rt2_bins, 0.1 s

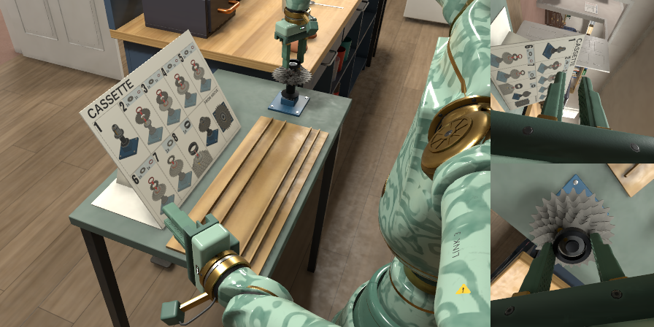R 486 -374 146, -1 0 -100, 50 86 -1, 43. L 439 354 229, 88 -47 -1, 0 -1 100, 17. Base. Camera 152 741 734, 30 -70 -64, -92 -40 1

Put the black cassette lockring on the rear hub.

0 128 128 128 128 128 128 166 128 128 128 128 128 128 215 128 128 128
